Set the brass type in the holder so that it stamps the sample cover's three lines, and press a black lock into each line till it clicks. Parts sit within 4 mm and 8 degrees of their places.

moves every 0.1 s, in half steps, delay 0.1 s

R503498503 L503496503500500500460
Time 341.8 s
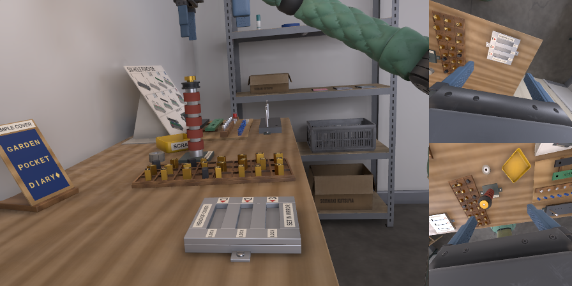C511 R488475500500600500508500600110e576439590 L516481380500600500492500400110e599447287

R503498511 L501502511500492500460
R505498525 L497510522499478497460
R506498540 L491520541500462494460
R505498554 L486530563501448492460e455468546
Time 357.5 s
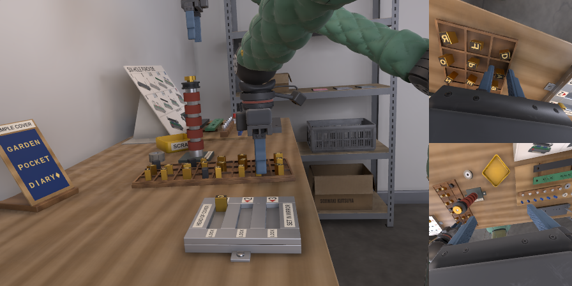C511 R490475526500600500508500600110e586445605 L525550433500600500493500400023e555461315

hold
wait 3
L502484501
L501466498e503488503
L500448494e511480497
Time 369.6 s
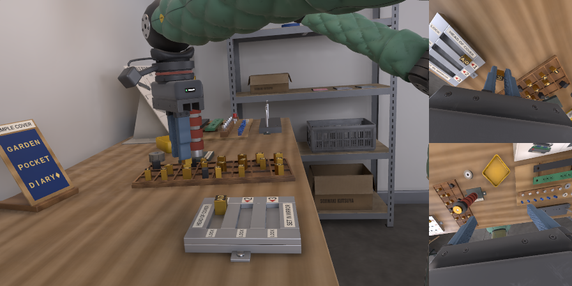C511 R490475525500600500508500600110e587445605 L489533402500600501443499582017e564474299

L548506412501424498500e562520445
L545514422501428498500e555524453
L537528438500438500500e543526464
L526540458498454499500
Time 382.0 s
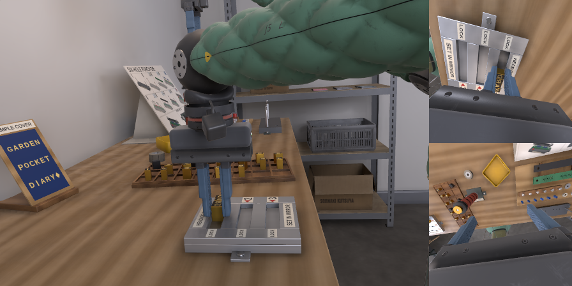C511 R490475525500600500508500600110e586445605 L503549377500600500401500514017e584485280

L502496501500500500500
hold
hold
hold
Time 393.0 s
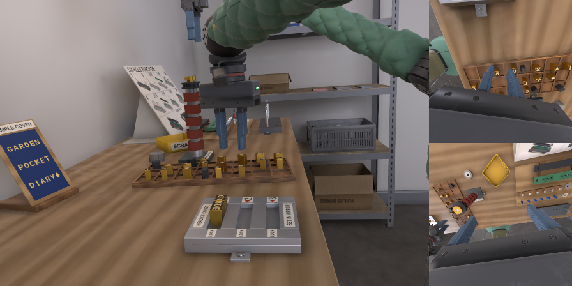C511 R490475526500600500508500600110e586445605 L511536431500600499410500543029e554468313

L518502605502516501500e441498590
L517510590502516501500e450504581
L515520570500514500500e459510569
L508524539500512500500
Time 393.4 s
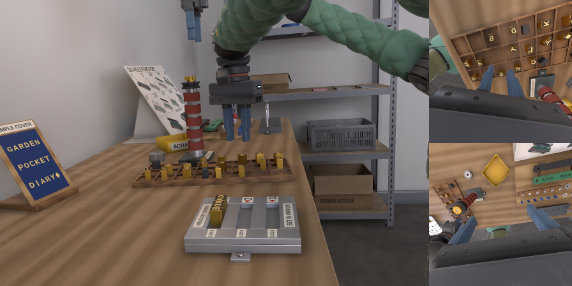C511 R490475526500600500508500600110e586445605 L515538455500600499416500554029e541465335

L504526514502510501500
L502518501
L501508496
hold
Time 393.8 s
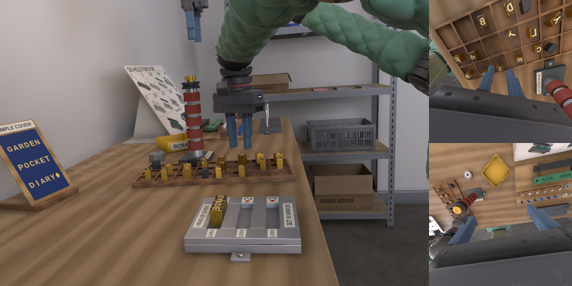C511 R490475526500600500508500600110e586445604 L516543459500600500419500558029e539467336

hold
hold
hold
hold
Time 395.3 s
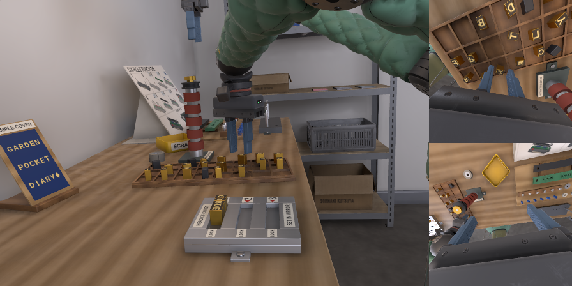C511 R490475526500600500508500600110e587445605 L516546458500600500419500559029e538469336

L503514499e493508508
L503506499e496502507
L503500499e494508504
hold
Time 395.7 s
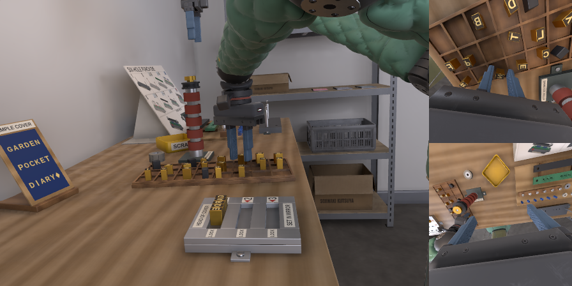C511 R490475526500600500508500600110e587445605 L516550458500600500419500559029e538470336

hold
L501498498500500500471
hold
hold
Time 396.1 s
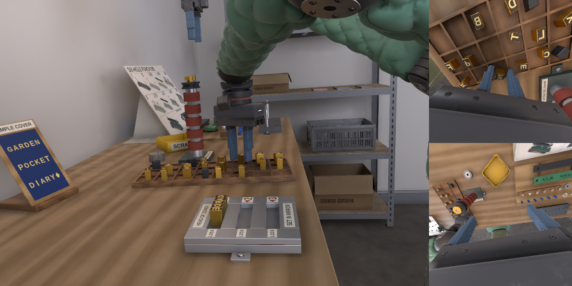C511 R490475526500600500508500600110e586445605 L516550458500600500419500559029e537471336

hold
hold
hold
L503482497
L504464495
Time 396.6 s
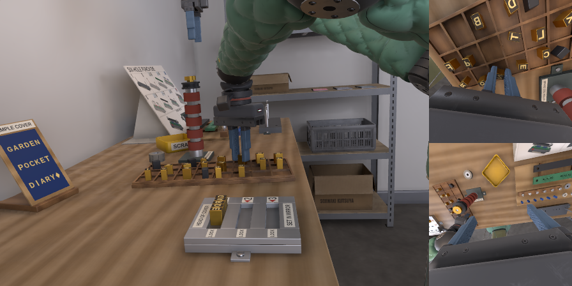C511 R490475526500600500508500600110e587445605 L516549458500600500419500559017e538470336

L501442484
L497430465500498500500e521480473
L491436432500492500500e537484445
L486452401500488500500e549498421
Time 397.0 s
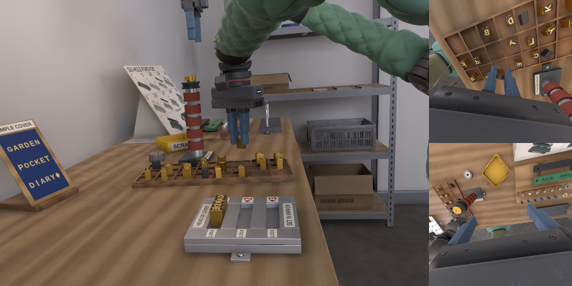C511 R490475526500600500508500600110e586445605 L515538453500600500418500558017e541466332

L483474379500484500500e555516409
L480486369500482500500e561524404
L482496370500482500500e563526411
L482498368498482499500e564534414
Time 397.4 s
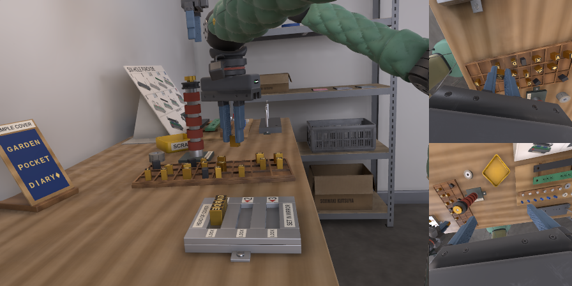C511 R490475526500600500508500600110e586445605 L511533427500600500412500548017e554467313

L483496372498484499500e563534422
L482496370498482499500e566532427
L482496370499482502500e569532432
L482500370499482502500e566534440
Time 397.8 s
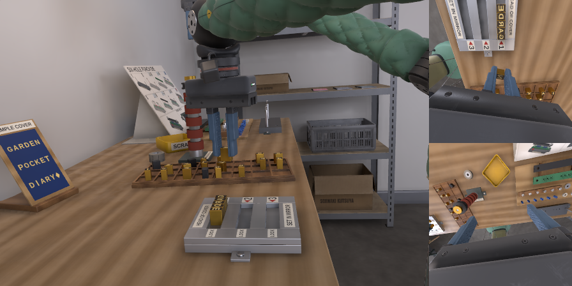C511 R490475525500600500508500600110e586445605 L506533399501600500407500536017e570474293

L484506377498482499500e559536448
L486514390498482499500e549532459
L487528412497482501500
L491538442499484502500
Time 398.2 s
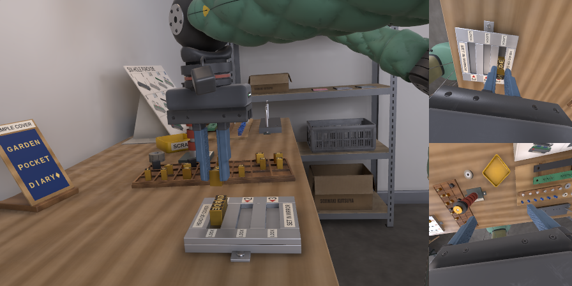C511 R490475525500600500508500600110e586445605 L502537372500600500402500521017e587483279

L498540474500488500500
L501532496500490500500
L503518505
L503506505
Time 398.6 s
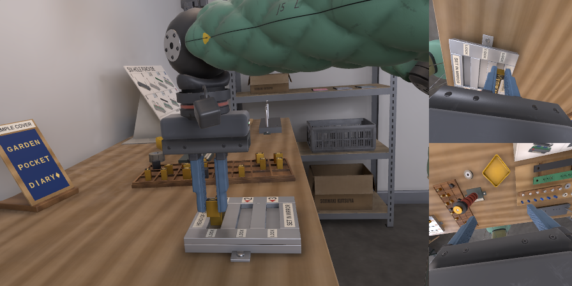C511 R490475525500600500508500600110e586445605 L501544368500600500401500514017e589486277

hold
hold
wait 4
L502496507
hold
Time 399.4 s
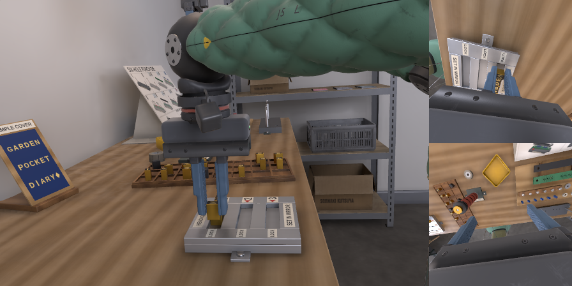C511 R490475525500600500508500600110e586445605 L501545369500600500401500514017e589486277

L503496505
hold
hold
hold
L501500503
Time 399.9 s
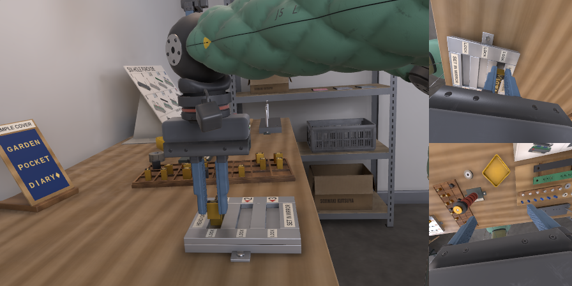C511 R490475525500600500508500600110e586445605 L501545369500600500401500514017e588486277

L503504503
L503506503
L503508503
L503508503
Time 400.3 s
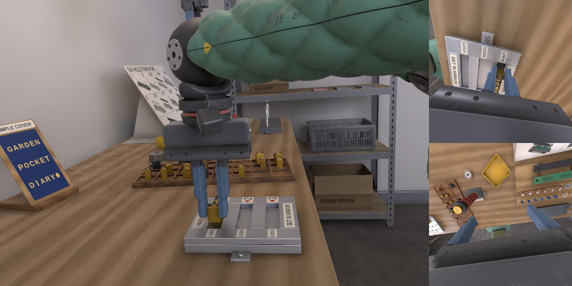C511 R490475525500600500508500600110e586445605 L502546370500600500401500514017e588487277

L503506503
L503506505
hold
L501500503
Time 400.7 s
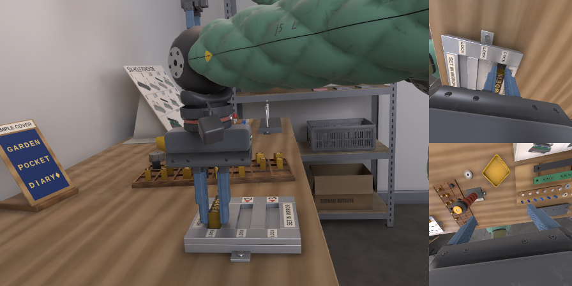C511 R490475525500600500508500600110e586445605 L502549370500600500401500514017e588487277

hold
hold
L501496503498500499512
hold
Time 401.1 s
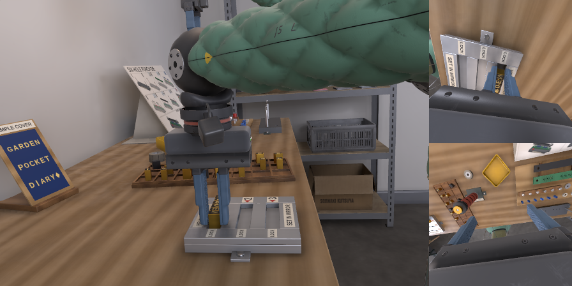C511 R490475525500600500508500600110e586445605 L502549370500600500401500514017e587487278

hold
hold
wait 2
L504480501e494488504
L504464506500502500500
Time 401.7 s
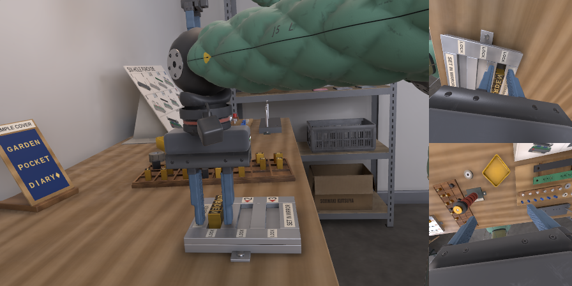C511 R490475525500600500508500600110e586445605 L502549370500600499401500514029e587487278

L508448521500514500500
L515442545500528500500
L525450578500544500500e458470532
L533472604500556500500e441470546
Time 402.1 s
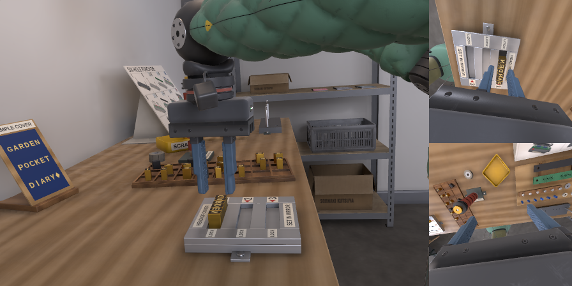C511 R490475525500600500508500600110e586445605 L505537379500600500406500533029e584481281

L537486619500564500500e433472552
L539494624500568500500e426476560
L541496625500570500500e421482567
L542496623500570500500e421482573
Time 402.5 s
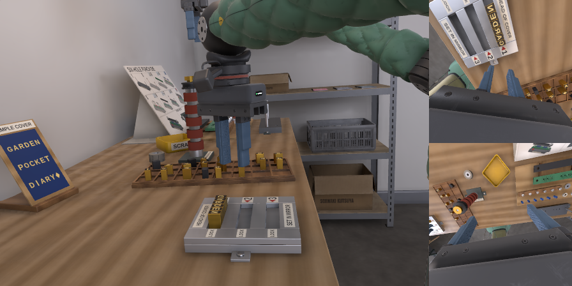C511 R490475525500600500508500600110e586445605 L511536402500600499428500569029e573477290

L541498625501572498500e419482581
L539498624503570499500e421484586
L539500620502570501500e425488589
L537502611500568500500e427498588
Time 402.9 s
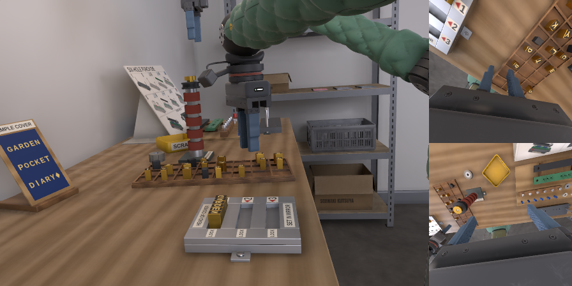C511 R490475525500600500508500600110e586445605 L520536428500600499473500596029e558472306

L532510595500558500500e436506580
L524518573503546499500e451510566
L514526540503528499500e469520538
L506526513502514501500
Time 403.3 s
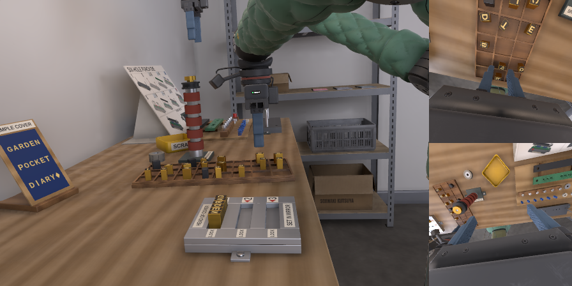C511 R490475526500600500508500600110e586445605 L526540447500600499513501599029e546471322

L503518499502506501500
L501508496500502500500
L503502499
hold
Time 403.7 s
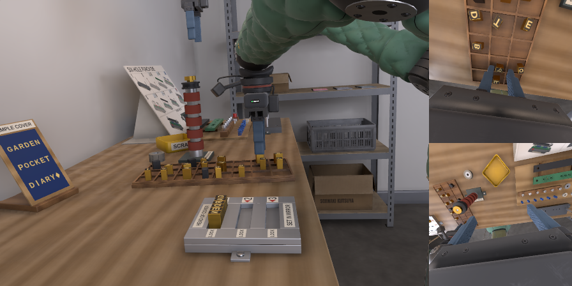C511 R490475526500600500508500600110e587445605 L526543448500600500518500598029e544473324

hold
L501498498
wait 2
L501498496
L502498494
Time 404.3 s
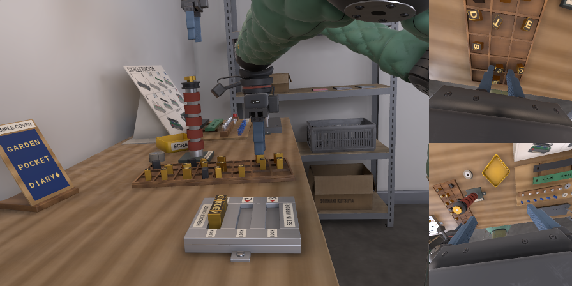C511 R490475526500600500508500600110e586445605 L526543448500600500517500598029e543473324

hold
hold
hold
L503510499
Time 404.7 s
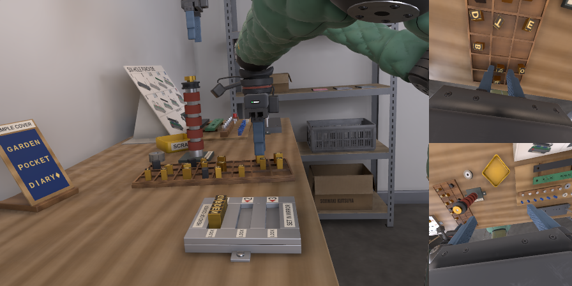C511 R490475526500600500508500600110e586445605 L526544447500600500517500599029e544474324

L503520499502498501500
L503524499
L501520498
L503516499
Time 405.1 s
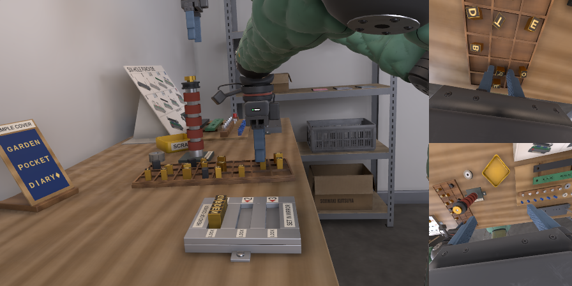C511 R490475526500600500508500600110e586445605 L526548447500600500516500599029e543476323

L503508499
L503502499
hold
L503498499500500500471
hold
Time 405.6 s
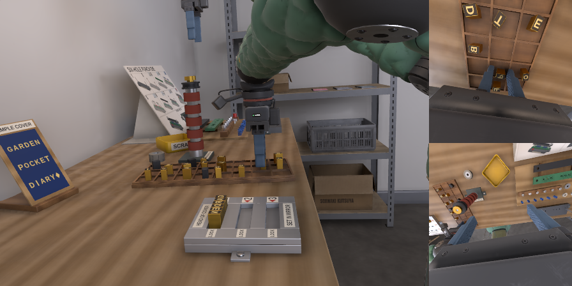C511 R490475526500600500508500600110e586445605 L526550447500600500516500599029e543478323

hold
hold
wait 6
L502496501
hold
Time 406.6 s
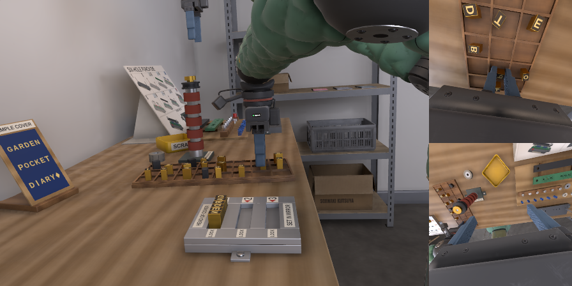C511 R490475526500600500508500600110e586445605 L526550447500600500516500599017e543478323

hold
hold
L503482499e500488506
L501464496e504484501
L501442490e510482495
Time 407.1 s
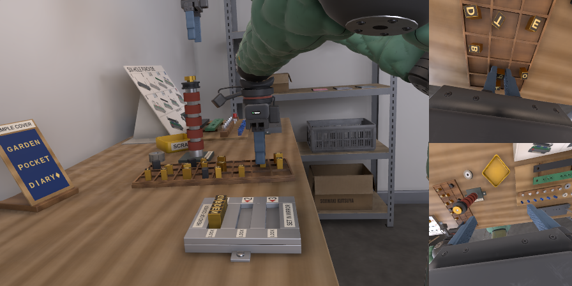C511 R490475526500600500508500600110e586445605 L526548447500600500516500599017e543476324

L497430476500498500500e519480481
L492434447500486500500e535484459
L488452416500470500500e548498436
L484472396500450500500e559510423
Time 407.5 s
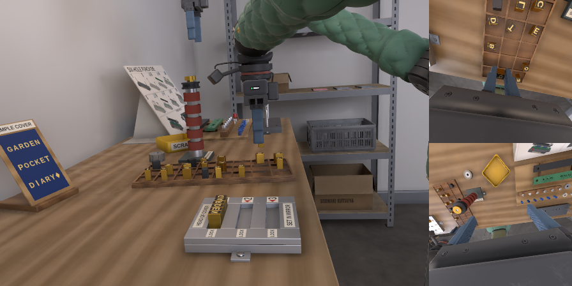C511 R490475526500600500508500600110e586445605 L524534436500600500505500600017e552471313

L482488389500434500500e564514422
L480498386498422499500e565518424
L480498388498416499500e565518429
L482498389500414500500e565524435
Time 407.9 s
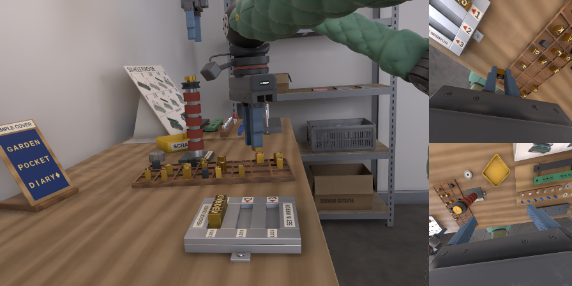C511 R490475525500600500508500600110e586445605 L520533416500600500460500592017e563473300

L482498389500412500500e567524438
L482502393498412499500e559526448
L482510401498414499500e552526456
L487530424498428499500e538528466
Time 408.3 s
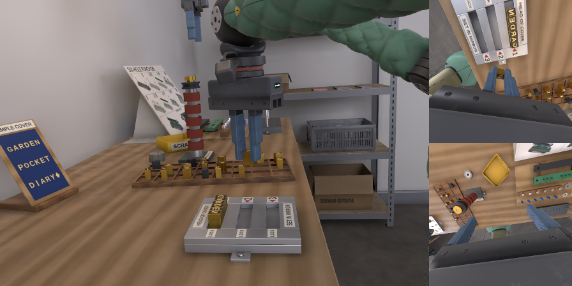C511 R490475525500600500508500600110e586445605 L516534392500600501412500548017e579477285

L493542451499448502500e521524482
L496542480499470502500
L500530500500484500500
L503518505498492499500
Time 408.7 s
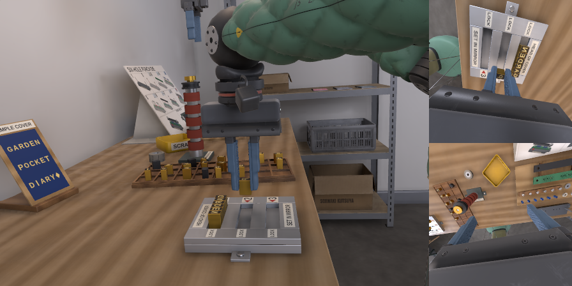C511 R490475525500600500508500600110e586445605 L514543383500600501401500516017e586483279

L503506505
L503500503
hold
hold
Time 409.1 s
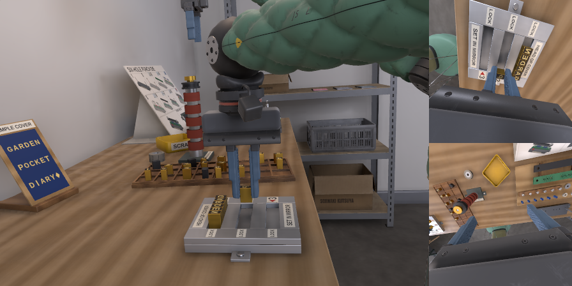C511 R490475525500600500508500600110e586445605 L514545383500600500401500514017e585483280

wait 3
L503496503
L503496505
hold
hold
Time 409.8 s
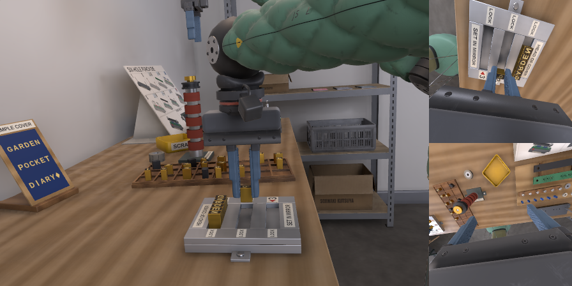C511 R490475525500600500508500600110e586445605 L514545384500600500401500514017e585483280

hold
L501498503
L503504505
L503506505
L503508503
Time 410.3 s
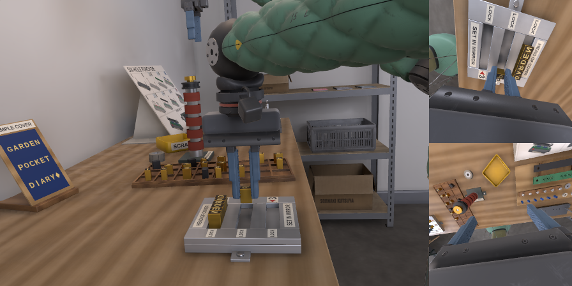C511 R490475525500600500508500600110e586445605 L514546384500600500401500514017e585483280

L501508503
L501508503
L503508505
hold
